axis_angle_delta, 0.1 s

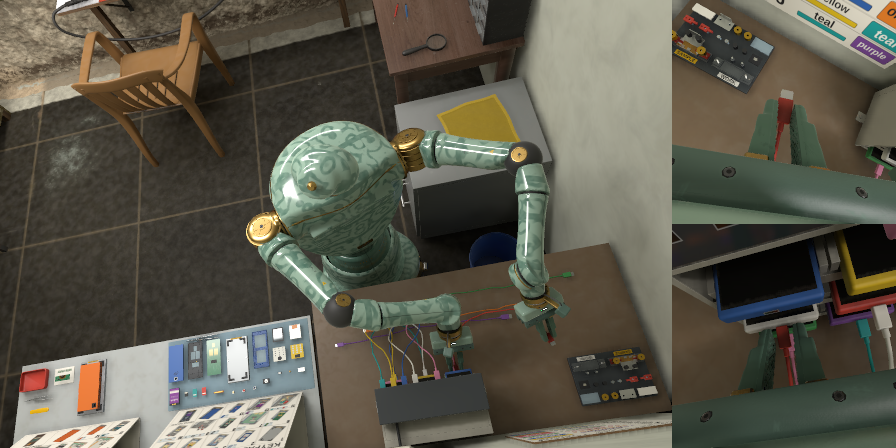R 636 30 96, 59 -22 -77, -36 -93 -1, 19. L 696 267 222, 65 -4 -76, -7 -100 0, 14. Base. Camera 727 -106 1577, -41 3 -91, 48 86 -18

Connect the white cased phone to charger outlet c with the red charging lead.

right position: -0.5 0.2 0.5; rotation: -0.45 -0.82 0.34 0.1
left position: 0.0 0.0 0.0; gripper: 0.0
base: 0.0 0.0 0.0
